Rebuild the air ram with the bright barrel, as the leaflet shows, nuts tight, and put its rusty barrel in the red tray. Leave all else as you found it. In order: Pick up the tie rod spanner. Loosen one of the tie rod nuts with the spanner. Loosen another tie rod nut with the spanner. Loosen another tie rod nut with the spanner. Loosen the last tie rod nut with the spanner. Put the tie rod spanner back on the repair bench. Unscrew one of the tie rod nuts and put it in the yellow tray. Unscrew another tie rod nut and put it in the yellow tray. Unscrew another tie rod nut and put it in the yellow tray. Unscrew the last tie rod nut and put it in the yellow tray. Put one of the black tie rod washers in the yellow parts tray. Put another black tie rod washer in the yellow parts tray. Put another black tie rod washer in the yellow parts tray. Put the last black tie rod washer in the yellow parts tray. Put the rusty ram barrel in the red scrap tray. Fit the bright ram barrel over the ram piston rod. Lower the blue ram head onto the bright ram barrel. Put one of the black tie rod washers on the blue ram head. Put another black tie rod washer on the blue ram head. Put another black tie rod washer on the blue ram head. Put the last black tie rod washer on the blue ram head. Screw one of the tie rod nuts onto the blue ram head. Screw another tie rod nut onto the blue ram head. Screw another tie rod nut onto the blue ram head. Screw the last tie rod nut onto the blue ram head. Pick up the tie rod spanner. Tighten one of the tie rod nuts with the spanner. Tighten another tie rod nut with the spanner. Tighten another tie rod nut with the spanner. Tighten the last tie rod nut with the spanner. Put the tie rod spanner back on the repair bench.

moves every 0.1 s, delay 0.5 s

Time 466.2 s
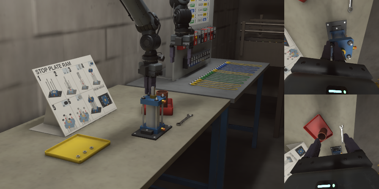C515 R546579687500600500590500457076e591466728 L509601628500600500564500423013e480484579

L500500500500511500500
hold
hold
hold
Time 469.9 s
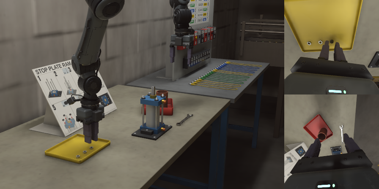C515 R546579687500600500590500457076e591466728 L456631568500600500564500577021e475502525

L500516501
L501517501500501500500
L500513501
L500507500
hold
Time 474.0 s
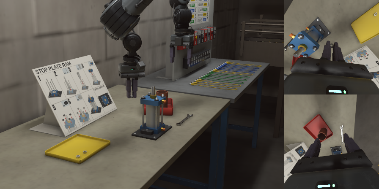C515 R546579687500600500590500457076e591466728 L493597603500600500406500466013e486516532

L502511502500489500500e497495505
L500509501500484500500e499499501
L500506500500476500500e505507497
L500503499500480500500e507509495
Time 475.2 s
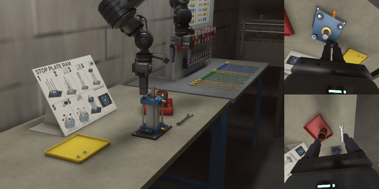C515 R546579687500600500590500457076e591466728 L503597614500600499479499402013e482511546

hold
hold
hold
hold
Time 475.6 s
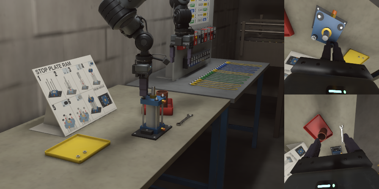C515 R546579687500600500590500457076e591466728 L503599614500600500479500402013e483512546

L501500500500525500500
L501500500500550500500
L500500500500557500500e489485508
L500500500500558500500
L500500500500559500500
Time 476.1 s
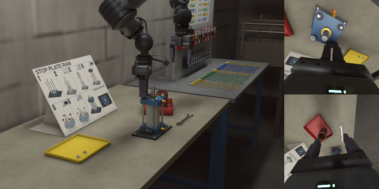C515 R546579687500600500590500457076e591466728 L503600614500600500479500402013e483512546

L500500500499558500500e491483511
L500500500499558500500
L500500500500558500500
L499500501500558500500e492481513
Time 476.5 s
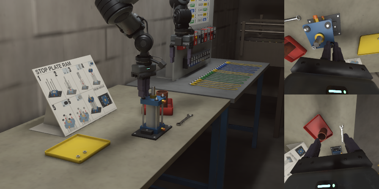C515 R546579687500600500590500457076e591466728 L503600614500600500421500439013e480508548

L499500501500558500500
L499500501500558501500
L499500501500559501500e495480515
L499500501500559500500
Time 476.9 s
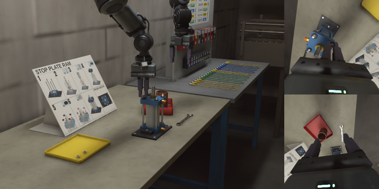C515 R546579687500600500590500457076e591466728 L503600614500600500403500524013e476501552

L500500501500558500500
L500500501500558500500e499479518
L500500502500558500500
L500500502500558500500
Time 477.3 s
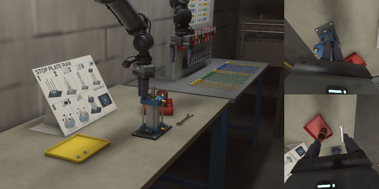C515 R546579687500600500590500457076e591466728 L503600614500600500458500591013e473493558

L500500502501558500500e502487513
L500500501501559500500e501496504
L500500501500559500500e500501499
L500500501500558500500e500502499
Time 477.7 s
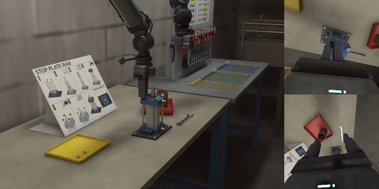C515 R546579687500600500590500457076e591466728 L503600614500600500545500589013e472484565

L501500501500558500500e500501500
L501500501500559500500e500500500
L501500501500558500500e500500500
L501500501500558500500e500500500
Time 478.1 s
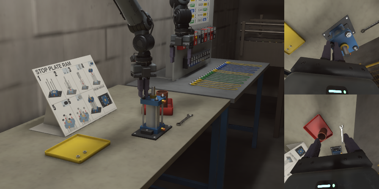C515 R546579687500600500590500457076e591466728 L503600614500600500598500520013e472478570

L501500501500559499500
L501500500500559499500e503486513
L501500500500554500510
L501500500500533500508
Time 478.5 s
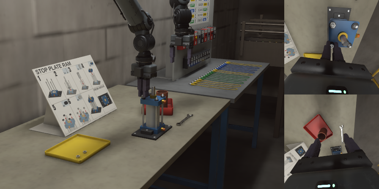C515 R546579687500600500590500457076e591466728 L503600614499600500577500436013e473479571

L501500501500511500500
L501500501500502500500
hold
L499500499
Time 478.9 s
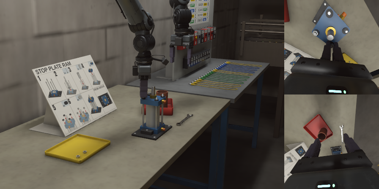C515 R546579687500600500590500457076e591466728 L503600614500600500498500400013e473476573

hold
hold
hold
hold
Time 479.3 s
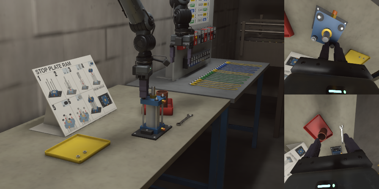C515 R546579687500600500590500457076e591466728 L503600614500600500479500402021e474473577

hold
L500500500500477500500
L500500500500453500500e493523476
L499500500500446500500
L499501499500446500500
L499500501500445500500
L500500500500445500500
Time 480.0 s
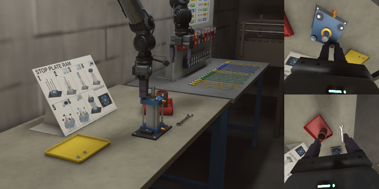C515 R546579687500600500590500457076e591466728 L503600614500600500484500401021e474473576

L500500500500446500500
L500501500500446500500
L500501500500445501500
L500500500500445501500
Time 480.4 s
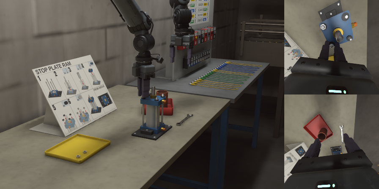C515 R546579687500600500590500457076e591466728 L503600614500600500562500421021e472482567

L500500500500446500500
L500500500501446500500e504513490
L500500500500445501500
L500500500500445500500
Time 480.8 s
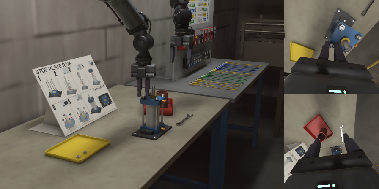C515 R546579687500600500590500457076e591466728 L503600614500600500600500494021e473491560

L501500500500446500500
L500500500500445500500
L500500501500445500500
L500501500500446500500
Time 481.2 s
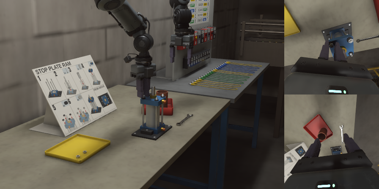C515 R546579687500600500590500457076e591466728 L503600614500600500571500570021e474498554

L500501500500446500500e507510495
L500500500500446500500e501501500
L499500500500445501500e501500500
L500500500500445500500e500500501
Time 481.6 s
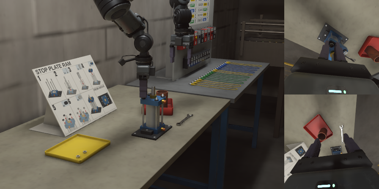C515 R546579687500600500590500457076e591466728 L503600614500600500495500600021e478505550

L501500500500445500500e499499501
L499499500500445500500e500500501
L500500500500446500500e500499501
L501501500500445500500e501502500
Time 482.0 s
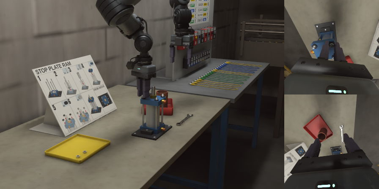C515 R546579687500600500590500457076e591466728 L503600614500600500423500563021e481509547

L500500501500445500500e500500500
L500500500500445500500
L499499500500446500500e507509495
L501501499500450500488
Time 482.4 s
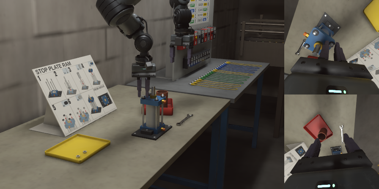C515 R546579687500600500590500457076e591466728 L503600614500600500401500484021e481509547

L500500500500469500500
L500500500500489500500
hold
hold
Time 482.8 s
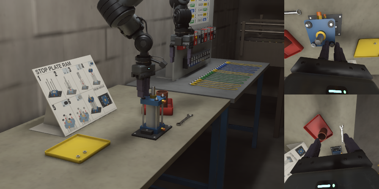C515 R546579687500600500590500457076e591466728 L503600614500600500446500416021e482510547

hold
L500500500500504500500
L500500500500525500496
L500500500500547500500e490487506
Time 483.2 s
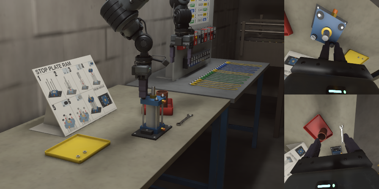C515 R546579687500600500590500457076e591466728 L503600614500600500481500402013e484513546

L500500500500557500500
L500500500500558500500
L500500500500558500500
L500500500500558500500e490483511
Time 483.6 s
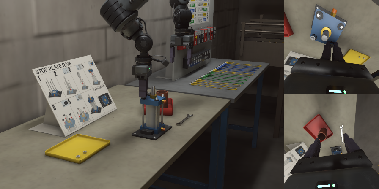C515 R546579687500600500590500457076e591466728 L503600614500600500474500403013e484513546

L500500500500559500500
L500500500500559500500
L500500500500558501500e492482513
L500500500500558501500
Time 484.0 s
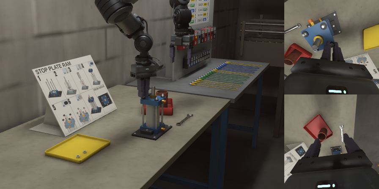C515 R546579687500600500590500457076e591466728 L503600614500600500410500457013e480507548

L500500500500559500500
L500500500500559500500
L500500500500558501500e496480517
L500500500500558501500
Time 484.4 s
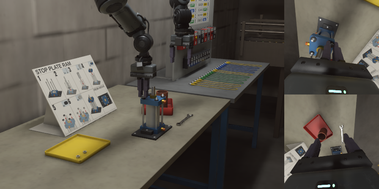C515 R546579687500600500590500457076e591466728 L503600614500600500410500544013e476500552

L500500500500558500500
L500500500500559500500e500479518
L500500501500558500500
L500500501500558500500
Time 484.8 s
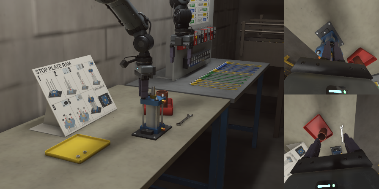C515 R546579687500600500590500457076e591466728 L503600614500600500478500598013e473492558

L500500501500558500500e501491509
L500500501500558500500e500499501
L500500501500559500500e500501499
L500500501500559500500e500501499
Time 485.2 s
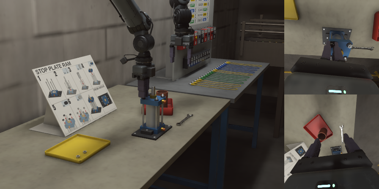C515 R546579687500600500590500457076e591466728 L503600614500600500563500578013e472483566

L500500501500558500500e500500500
L500500501500558500500e500498501
L500500501500559499500e500498501
L500500501500559499500e500499501
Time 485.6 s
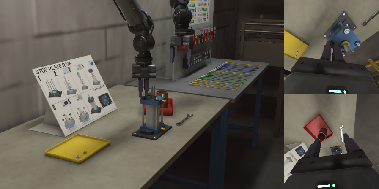C515 R546579687500600500590500457076e591466728 L503600614500600500600500500013e472479570

L500500501500558500500
L500500500500554500510
L500500500500534500508
hold
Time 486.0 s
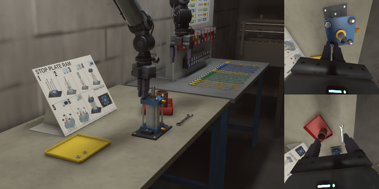C515 R546579687500600500590500457076e591466728 L503600614500600500562500421013e473479571

hold
hold
hold
hold
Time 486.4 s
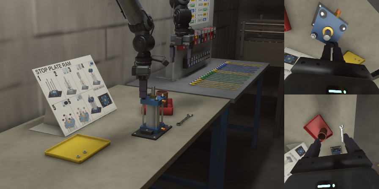C515 R546579687500600500590500457076e591466728 L503601614500600500484500401013e473475575

hold
L501500500500475500500
L501500501500450499500e493525474
L500501499500443500500e494532468
L499501499500442501500
L500500500500442500500
L500500500500442500500
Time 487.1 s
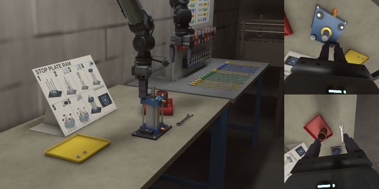C515 R546579687500600500590500457076e591466728 L503600614500600500481500402021e474474576

L499500500500441500500
L500500501500441500500
L500500500500442501500
L500500500500442501500e505515489
